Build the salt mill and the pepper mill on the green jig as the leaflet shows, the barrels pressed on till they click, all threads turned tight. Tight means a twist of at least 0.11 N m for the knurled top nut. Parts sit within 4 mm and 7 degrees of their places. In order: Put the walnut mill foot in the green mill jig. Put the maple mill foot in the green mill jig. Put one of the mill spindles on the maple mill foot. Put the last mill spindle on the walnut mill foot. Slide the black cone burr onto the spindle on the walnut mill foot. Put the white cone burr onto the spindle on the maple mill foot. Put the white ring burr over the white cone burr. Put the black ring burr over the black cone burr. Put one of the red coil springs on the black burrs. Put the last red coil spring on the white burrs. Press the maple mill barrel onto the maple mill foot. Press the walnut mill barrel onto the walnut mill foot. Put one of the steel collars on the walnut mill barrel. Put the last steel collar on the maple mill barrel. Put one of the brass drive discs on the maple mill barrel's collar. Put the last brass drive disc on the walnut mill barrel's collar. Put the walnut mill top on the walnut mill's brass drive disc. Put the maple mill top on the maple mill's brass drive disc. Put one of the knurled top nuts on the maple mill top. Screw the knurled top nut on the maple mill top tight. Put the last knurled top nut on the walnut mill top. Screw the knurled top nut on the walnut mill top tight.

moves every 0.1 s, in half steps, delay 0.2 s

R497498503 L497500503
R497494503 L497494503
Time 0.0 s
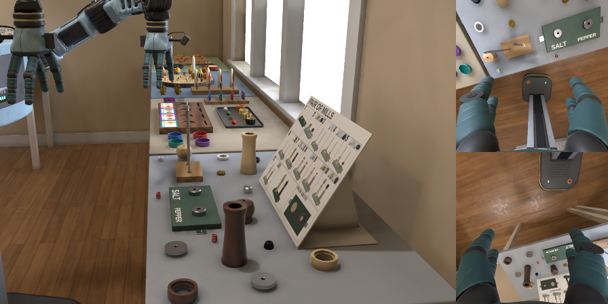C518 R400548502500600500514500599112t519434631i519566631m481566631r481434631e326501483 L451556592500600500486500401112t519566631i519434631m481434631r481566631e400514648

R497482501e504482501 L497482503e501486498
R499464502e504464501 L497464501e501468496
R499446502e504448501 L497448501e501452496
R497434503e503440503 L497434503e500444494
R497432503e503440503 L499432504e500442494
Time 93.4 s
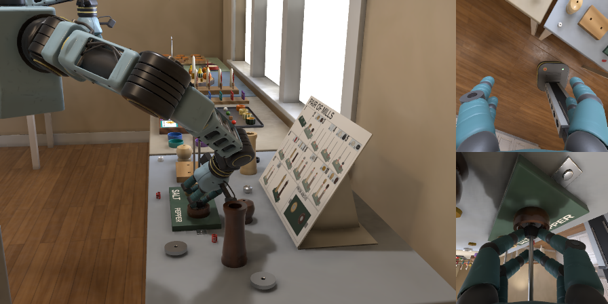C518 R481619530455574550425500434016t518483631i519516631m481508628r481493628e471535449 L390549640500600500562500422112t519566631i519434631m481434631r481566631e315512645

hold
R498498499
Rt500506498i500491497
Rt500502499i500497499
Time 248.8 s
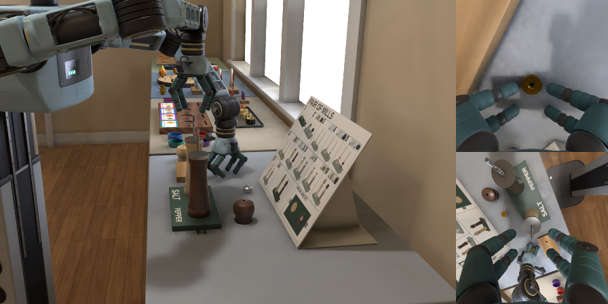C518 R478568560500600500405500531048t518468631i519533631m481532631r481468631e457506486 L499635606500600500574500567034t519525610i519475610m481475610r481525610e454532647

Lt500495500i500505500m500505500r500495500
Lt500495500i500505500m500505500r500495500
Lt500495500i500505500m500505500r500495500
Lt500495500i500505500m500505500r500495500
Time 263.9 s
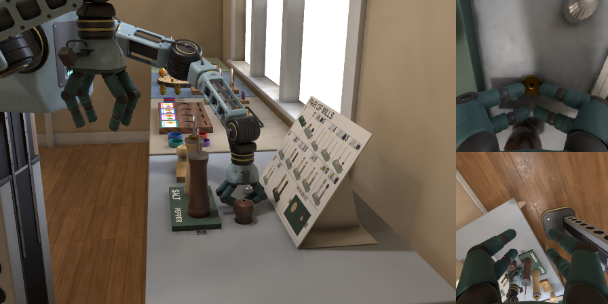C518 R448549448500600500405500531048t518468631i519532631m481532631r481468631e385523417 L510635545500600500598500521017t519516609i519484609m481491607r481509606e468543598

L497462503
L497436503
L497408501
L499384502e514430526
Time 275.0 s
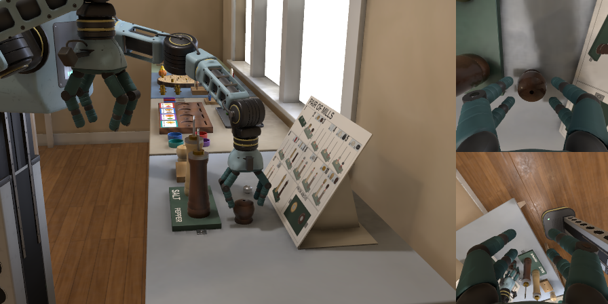C518 R448549448500600500405500531048t518468631i519532631m481532631r481468631e385523417 L511621527499600500598500521057t519537631i519463631m481463631r481537631e467537584

L497520501
hold
hold
hold
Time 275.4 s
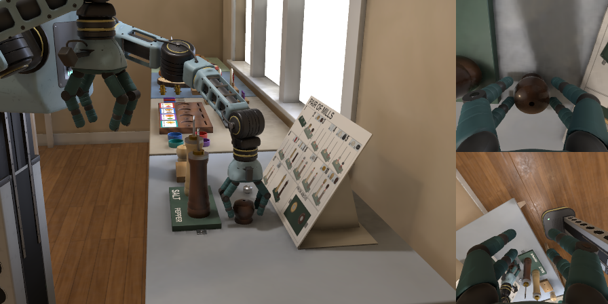C518 R448549448500600500405500531048t518468631i519532631m481532631r481468631e385523417 L511626527500600500598500521057t519537631i519463631m481463631r481537631e465542581

hold
Lt500488500i500512500m500512500r500488500
hold
Lt500495500i500504500m500504500r500496500
Lt500496499i500508499m500508499r500492499
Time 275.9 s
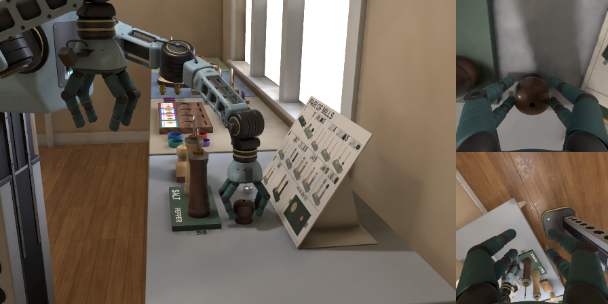C518 R448549448500600500405500531048t518468631i519532631m481532631r481468631e385523417 L511627527500600500598500521047t519531631i519468631m481468631r481532631e465542581

Lt500491497i500515496m500515496r500485496
Lt500485496i500523493m500523493r500477493
L499496504
L499492504
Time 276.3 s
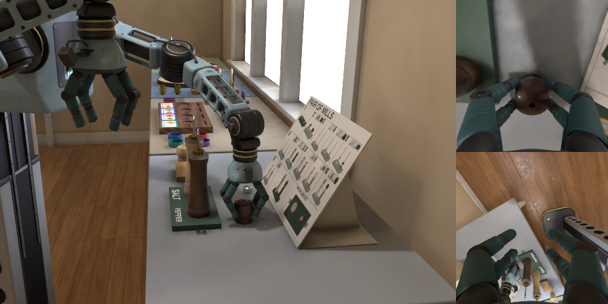C518 R448549448500600500405500531048t518468631i519533631m481532631r481468631e385523417 L511627527500600500598500521035t519526630i519475631m481474631r481526631e465542581

L499480504
L497464501
L497442501
L497416503
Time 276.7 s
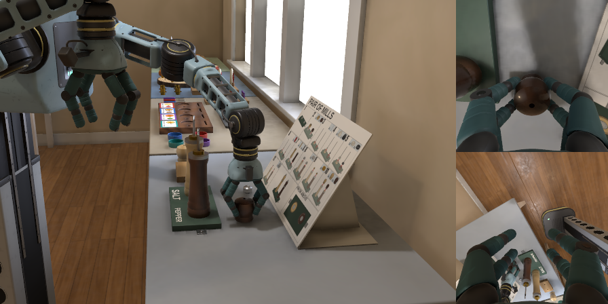C518 R448549448500600500405500531048t518468631i519532631m481532631r481468631e385523417 L512625527500600500598500521034t519525630i519475631m481475631r481525631e466541581

L497394503
L497378503500502500500
L492370504
L488366504
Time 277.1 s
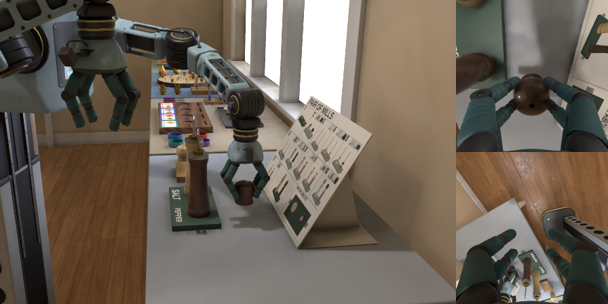C518 R448549448500600500405500531048t518468631i519532631m481532631r481468631e385523417 L511612527500600500598500521034t519525630i519475631m481475631r481525631e468534586

L475368504
L461372503e500426532
L444378504e497426533
L435380505e493428533
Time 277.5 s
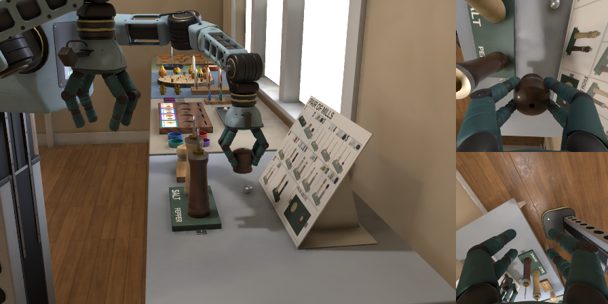C518 R448549448500600500405500531048t518468631i519532631m481532631r481468631e385523417 L509590527501600500598499521034t519525630i519475631m481475631r481525631e470522591

L426384506e490430530
L422388505
L418406506
L416432505
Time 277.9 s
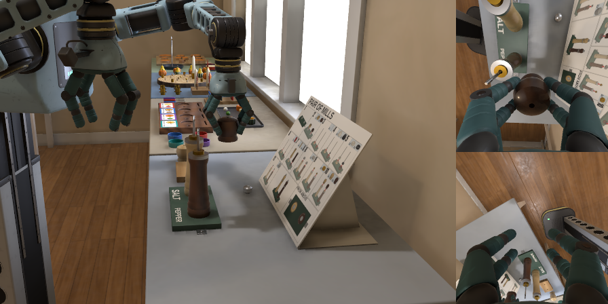C518 R448549448500600500405500531048t518468631i519533631m481532631r481468631e385523417 L499571528501600500598499520034t519525630i519475631m481475631r481525631e469509598

L422466505499500502500
L439498505
L458516505
L478520503
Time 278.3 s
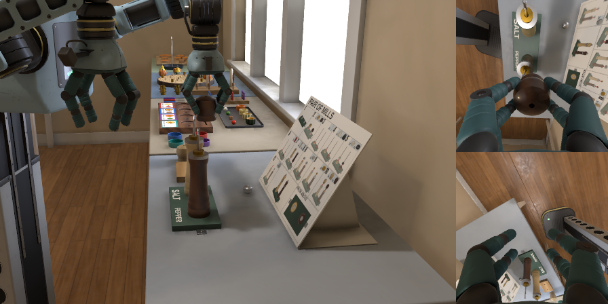C518 R448549448500600500405500531048t518468631i519532631m481532631r481468631e385523417 L487561528501600500598499520034t519525630i519475631m481475631r481525631e467501602

L490516503
hold
hold
hold
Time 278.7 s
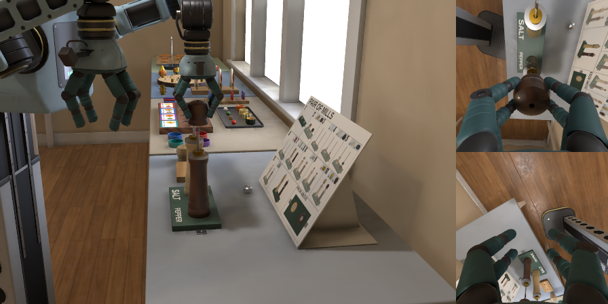C518 R448549448500600500405500531048t518468631i519532631m481532631r481468631e385523417 L483564528500600500598500521034t519525630i519475631m481475631r481525631e467502603

hold
L499502502t500487496i500523492m500523492r500477492
L497506501t500486496
L497510501
L497512501r500476491
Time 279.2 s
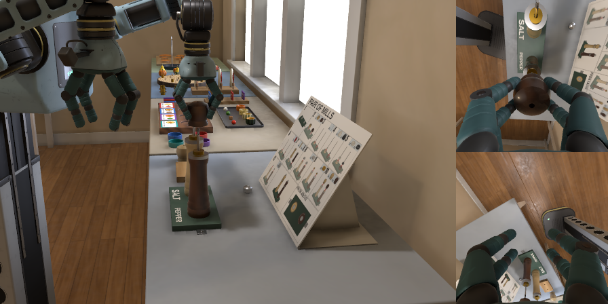C518 R448549448500600500405500531048t518468631i519532631m481532631r481468631e385523417 L483565528500600500598500521034t519525630i519475631m481475631r481525631e468502603

L497514501
L497514501
L497514501
L499514504
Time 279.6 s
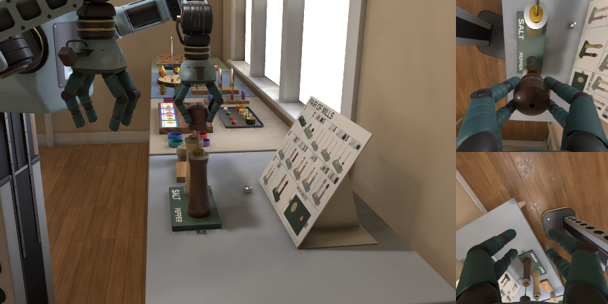C518 R448549448500600500405500531048t518468631i519532631m481532631r481468631e385523417 L483567528500600500598500521033t519525630i519475631m481475631r481525631e468503603

L499514504
L499512504
L497512501
L497514501
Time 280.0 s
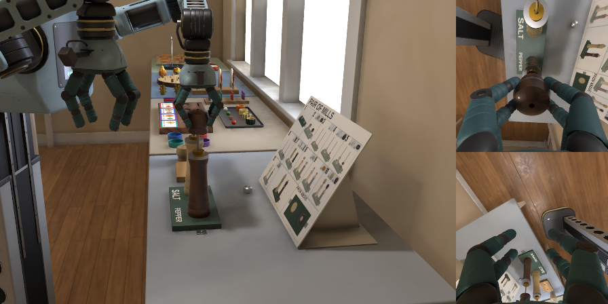C518 R448549448500600500405500531048t518468631i519532631m481532631r481468631e385523417 L483569528500600500598500520033t519525630i519475631m481475631r481525631e468504603

L497512501
hold
hold
hold
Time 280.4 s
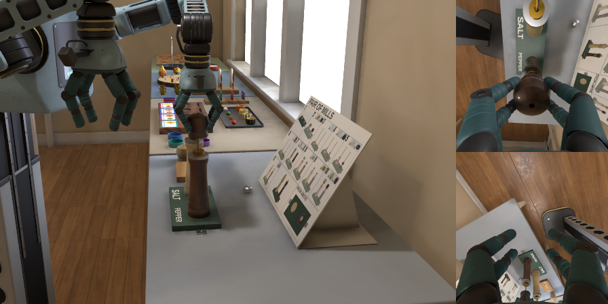C518 R448549448500600500405500531048t518468631i519532631m481532631r481468631e385523417 L483572528500600500598500520033t519525630i519475631m481475631r481525631e468505602

hold
L499508504
L499520504
L499536504
L497546503
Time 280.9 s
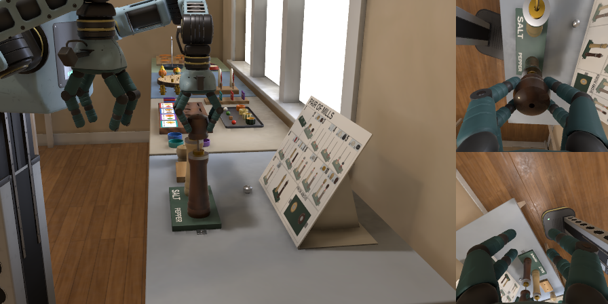C518 R448549448500600500405500531048t518468631i519532631m481532631r481468631e385523417 L483573528500600500598500520033t519525630i519475631m481475631r481525631e469505602

L497544503
L497536503
L497526503
L499516502
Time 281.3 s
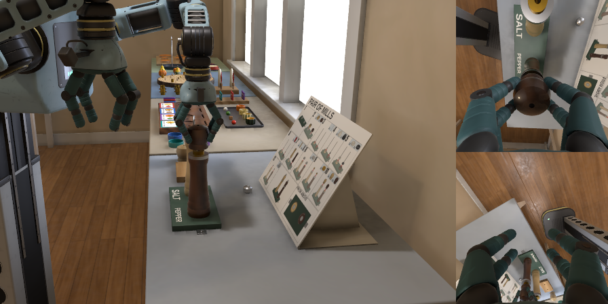C518 R448549448500600500405500531048t518468631i519532631m481532631r481468631e385523417 L483580528500600500598500521033t519525630i519475631m481475631r481525631e469508602

L499508502i501524491m501523491r501477491
hold
hold
L497500503
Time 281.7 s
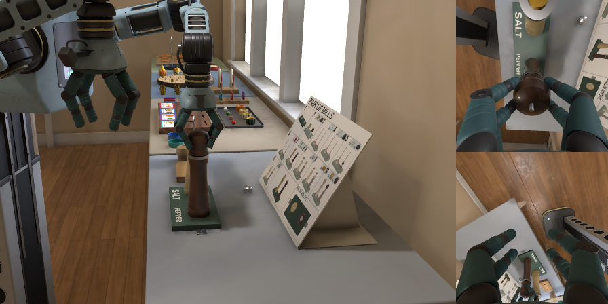C518 R448549448500600500405500531048t518468631i519532631m481532631r481468631e385523417 L483583528500600500598500520033t519525630i519475631m481475630r481525631e470510602

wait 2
Lt500493499i501512497m501512497r501488497
Lt499500500i500499500m500499500r500500501
Lt500502500i500498500m500498500r500502500
Lt500504500i500496500m500496500r500504500
Lt500508500i500492500m500492500r500508499
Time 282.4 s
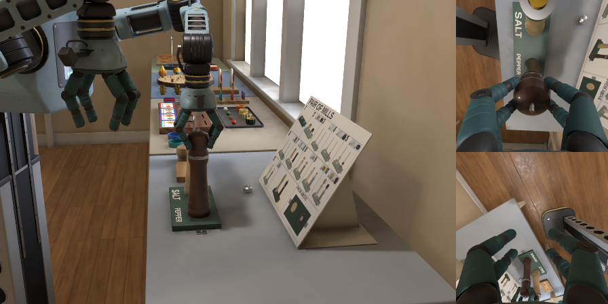C518 R448549448500600500405500531048t518468631i519532631m481532631r481468631e385523417 L483583528500600500598500520035t519526630i519474631m481474631r481526631e470510602

Lt500509500i500491500m500491500r500509500
Lt500505500i500494500m500494500r500506500
Lr500502500
L499494502
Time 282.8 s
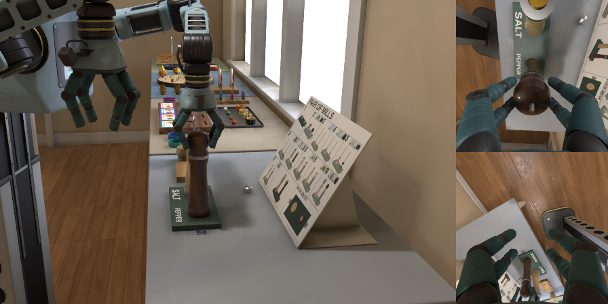C518 R448549448500600500405500531048t518468631i519532631m481532631r481468631e385523417 L483583528500600500598500520050t519533630i519467631m481467631r481533631e470510602

L499488502
L497474501
L497458503
L497444503
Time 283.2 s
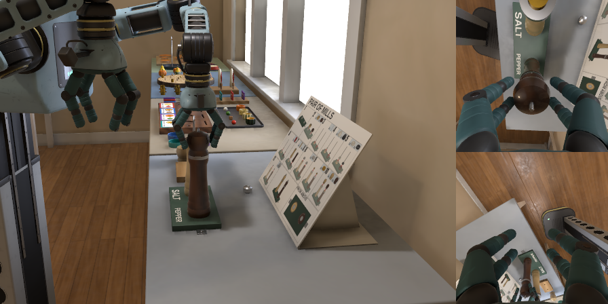C518 R448549448500600500405500531048t518468631i519532631m481532631r481468631e385523417 L483582528500600500598500520054t519535630i519465631m481465631r481535631e470509602

L497438503
L497444503
L499454502
L499468502
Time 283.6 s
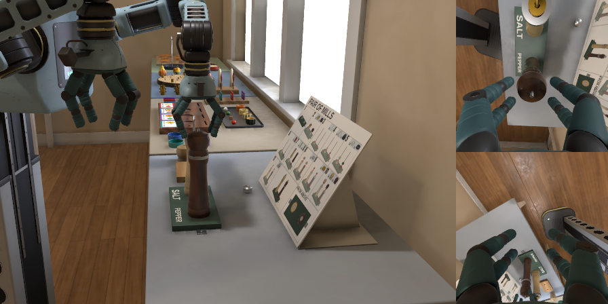C518 R448549448500600500405500531048t518468631i519532631m481532631r481468631e385523417 L483574528500600500598500520054t519535630i519465631m481465631r481535631e469506603

hold
hold
hold
hold
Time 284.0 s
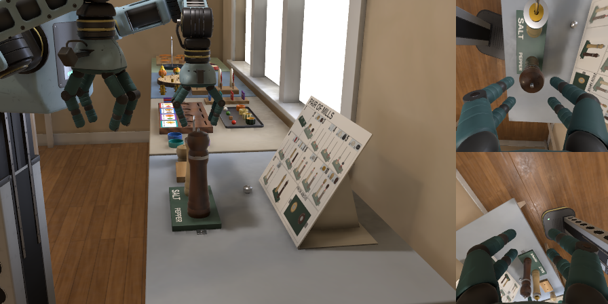C518 R448549448500600500405500531048t518468631i519532631m481532631r481468631e385523417 L483568528500600500598500521054t519535630i519465631m481465631r481535631e468504603

L496502511t500502500i500498500m500498500r500502500
L493508525
L490516554
L485526581
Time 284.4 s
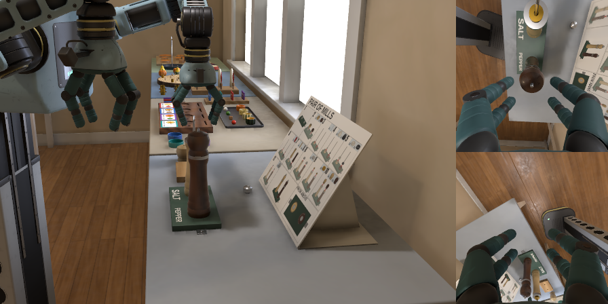C518 R448549448500600500405500531048t518468631i519532631m481532631r481468631e385523417 L483569529500600500598500521056t519536630i519464631m481464631r481536631e468504604

L480536607
L476542625e479508609
L475544633
L474546637
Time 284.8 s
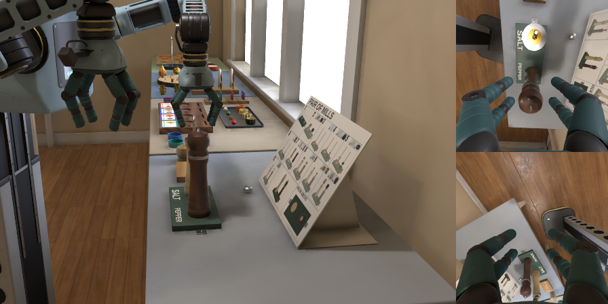C518 R448549448500600500405500531048t518468631i519532631m481532631r481468631e385523417 L481573541501600499598500521057t519537630i519463631m481463631r481536631e467505614

L473546639
L473548639
L473548639
L473548639
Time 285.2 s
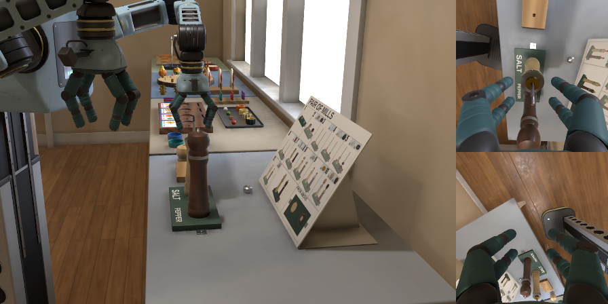C518 R448549448500600500405500531048t518468631i519532631m481532631r481468631e385523417 L477580563501600499598500520057t519537630i519463631m481463631r481536631e461507634

L473546639
L473546639
L473548639
L473548639
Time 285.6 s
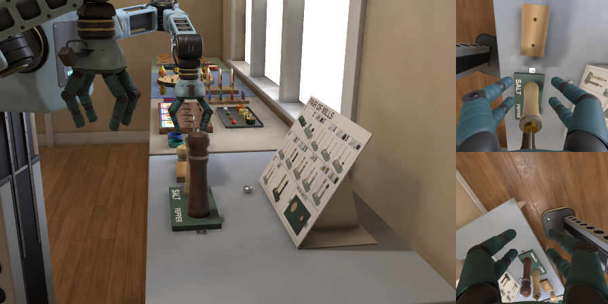C518 R448549448500600500405500531048t518468631i519532631m481532631r481468631e385523417 L473589588500600499598500521057t519537630i519463631m481463631r481536631e443516657

L473548639
L473546639
L473548639
L473548639
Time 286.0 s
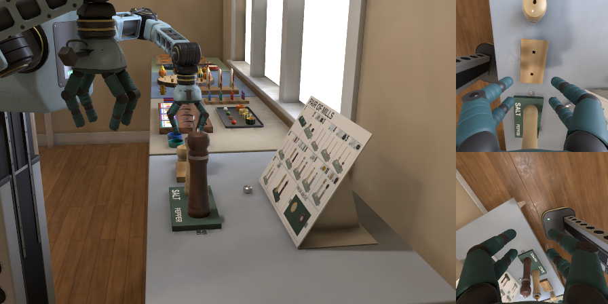C518 R448549448500600500405500531048t518468631i519532631m481532631r481468631e385523417 L470596607500600498598500520057t519537630i519463631m481463631r481536631e427522667

L474550637
L477550629e404528501
L479552609e433518498
L484550583e463506498
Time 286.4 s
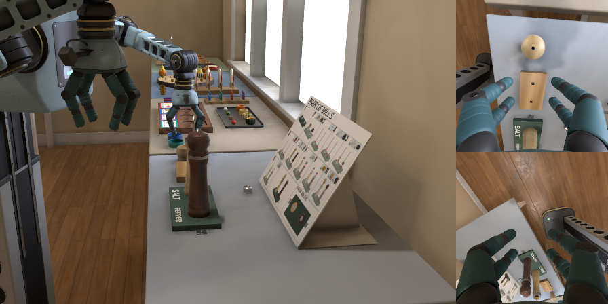C518 R448549448500600500405500531048t518468631i519532631m481532631r481468631e385523417 L466604629500600498598500520057t519537630i519463631m481463631r481536631e406528671

L489542551e485496499
L495530528e497492501
hold
hold
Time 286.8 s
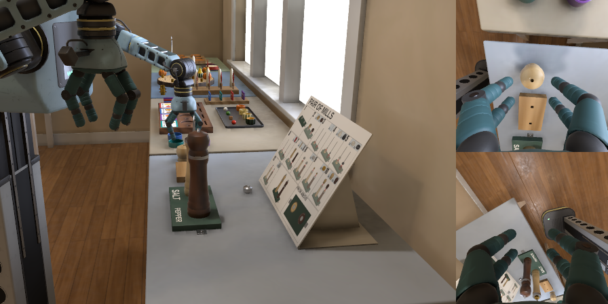C518 R448549448500600500405500531048t518468631i519532631m481532631r481468631e385523417 L463612642500600499598500520057t519537630i519463631m481463631r481536631e397530671

L497502501
hold
hold
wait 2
L499498497
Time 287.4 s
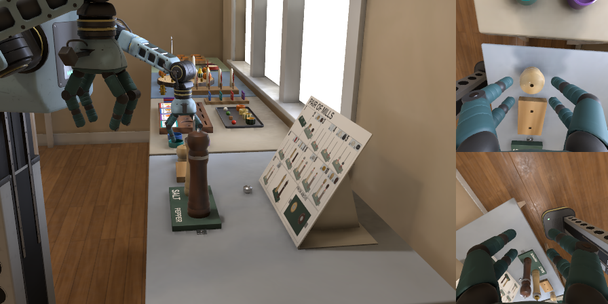C518 R448549448500600500405500531048t518468631i519532631m481532631r481468631e385523417 L463613643500600500598500520057t519537630i519463631m481463631r481536631e398529671

hold
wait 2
L498508499
L498516499
L498532499
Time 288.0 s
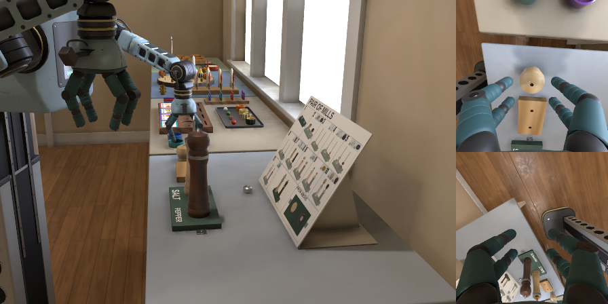C518 R448549448500600500405500531048t518468631i519532631m481532631r481468631e385523417 L463613642500600500598500520057t519537630i519463631m481463631r481536631e398529671

L497544501
L497552501
L498554499e540492501
L498546499e536492500
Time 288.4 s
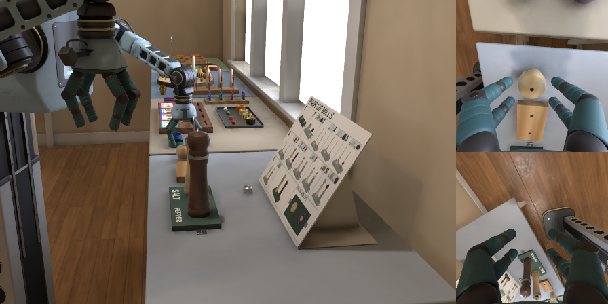C518 R448549448500600500405500531048t518468631i519533631m481532631r481468631e385523417 L463618642500600500598500521057t519537630i519463631m481463631r481536631e400529671

L498534499e530494500
L498520499
hold
hold
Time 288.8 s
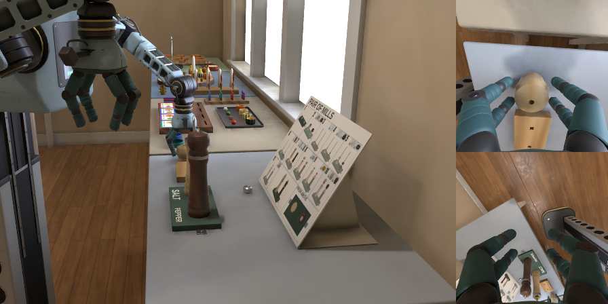C518 R448549448500600500405500531048t518468631i519532631m481532631r481468631e385523417 L463626642500600500598500520057t519537630i519463631m481463631r481536631e407528671

hold
hold
Lt500488500i500512500m500512500r500488500
hold
Lt500495500i500504500m500504500r500496500
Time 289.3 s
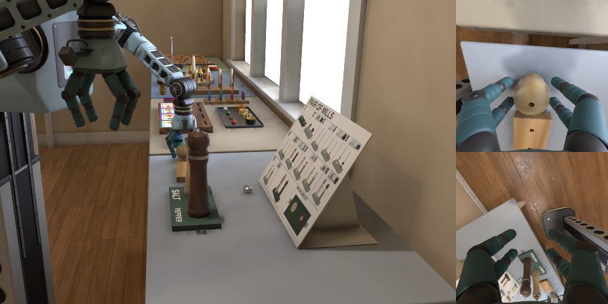C518 R448549448500600500405500531048t518468631i519532631m481532631r481468631e385523417 L463626642500600500598500520057t519536630i519463631m481463631r481536631e407528671

Lt500496500i500507499m500507499r500493499
Lt500492499i500514497m500514497r500486497
Lt500486496i500522493m500522493r500478493
L498496499r500479493
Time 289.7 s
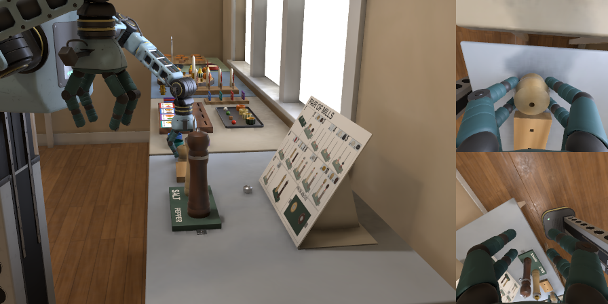C518 R448549448500600500405500531048t518468631i519532631m481532631r481468631e385523417 L463626642500600500598500520038t519527631i519473631m481473631r481527631e407528671

L498492499
L499482496m500519494
L503468491
L514452473
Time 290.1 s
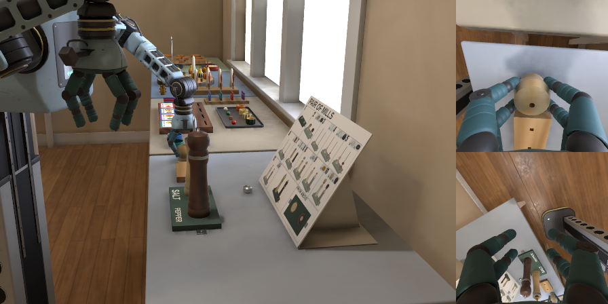C518 R448549448500600500405500531048t518468631i519532631m481532631r481468631e385523417 L463626642500600500598500520034t519525630i519475630m481475630r481525631e407528671

L528436450
L539426429502500501500
L550420411
L553418400
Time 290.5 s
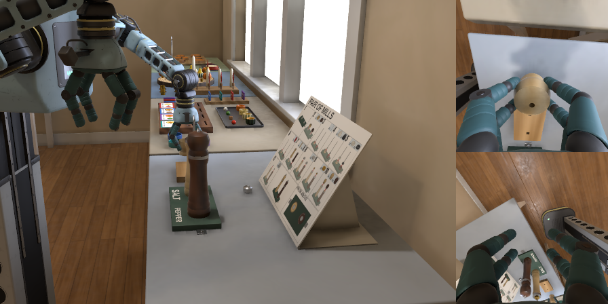C518 R448549448500600500405500531048t518468631i519532631m481532631r481468631e385523417 L466618637500600500598500521034t519525630i519475630m481475630r481525631e407527671

L557416397
L555416394
L555416394
Re502500501 L550416392e598474460
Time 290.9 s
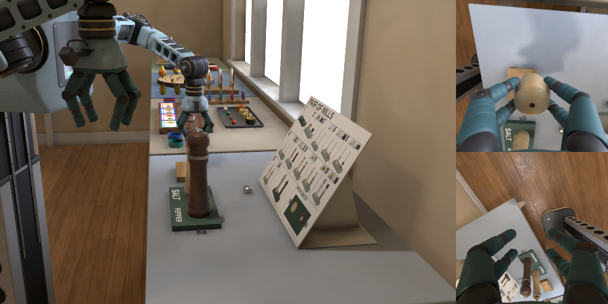C518 R448549448500600500405500531048t518468631i519532631m481532631r481468631e385523417 L475605622500600501598500521034t519525630i519475630m481475630r481525631e418527669

L538416390e594470454
L521414389e584468453
L503414387e577462448
L489414384
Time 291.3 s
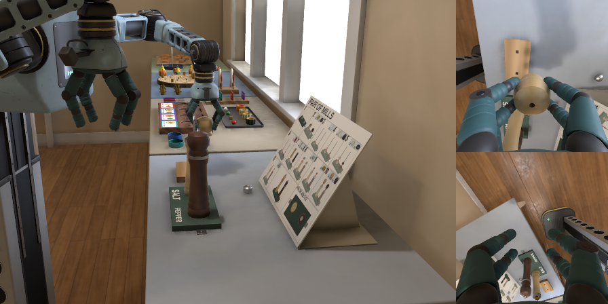C518 R448549448500600500405500531048t518468631i519532631m481532631r481468631e385523417 L483591604500600501598500521034t519525630i519475630m481475630r481525631e434523663

L481414383
L477414382
L476414384
L478420387
